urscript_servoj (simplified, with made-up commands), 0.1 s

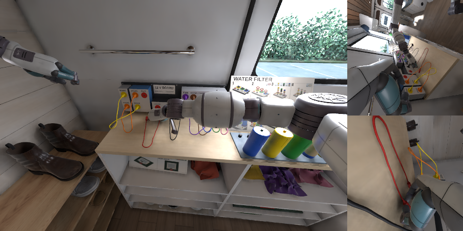R joints 122 29 -99 102 36 -40 1, 853 83 13, 72 -10 -68, 14 99 0, 1, tips 24 43 133, 27 72 134, 9 56 80. L joints 137 79 -82 98 124 -64 -91, 746 437 281, 65 -5 -76, 8 100 0, 13, tips 24 -35 133, 26 -82 135, 9 -54 93. Torso joints 288. Base. Head 0 35. Camera 264 0 453, 81 0 -58, 0 -100 0
right: servoj([2.1286, 0.5135, -1.7264, 1.7748, 0.6246, -0.6947, 0.0232])
right: rq_move(253)
right: set_thumb([0.024, 0.043, 0.133])
right: set_index([0.027, 0.072, 0.134])
right: set_middle([0.009, 0.056, 0.080])
left: servoj([2.3900, 1.3736, -1.4355, 1.7121, 2.1655, -1.1165, -1.5796])
left: rq_move(227)
left: set_thumb([0.024, -0.035, 0.133])
left: set_index([0.026, -0.082, 0.135])
left: set_middle([0.009, -0.054, 0.093])
set_torso([0.288])
set_base([0.000, 0.000, 0.0000])
set_head([-0.0017, 0.6194])

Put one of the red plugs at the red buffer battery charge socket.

right: servoj([2.1558, 0.5164, -1.7208, 1.7826, 0.6597, -0.7037, 0.0088])
right: rq_move(255)
right: set_thumb([0.025, 0.055, 0.128])
right: set_index([0.029, 0.062, 0.129])
right: set_middle([0.009, 0.056, 0.078])
left: rq_move(226)
left: set_thumb([0.025, -0.035, 0.133])
left: set_middle([0.009, -0.054, 0.092])
set_base([0.000, 0.000, 0.0001])
